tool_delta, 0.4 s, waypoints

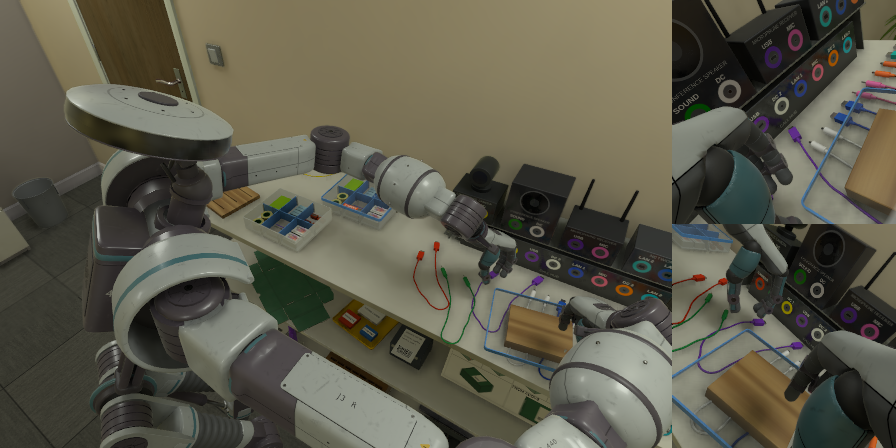R 488 823 528, -8 100 3, 20 -1 98, 45, tips 21 13 153, 21 103 155, 9 54 93. L 396 855 763, 5 99 -13, -87 -2 -50, 36, tips 22 -30 153, 30 -86 154, 6 -86 154. Base. Camera 943, -3 65 76, 100 5 0

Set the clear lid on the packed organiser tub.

R387523543496506525499t500500500i500500500m499500500 L506486520502501499501t500500500 B500500500
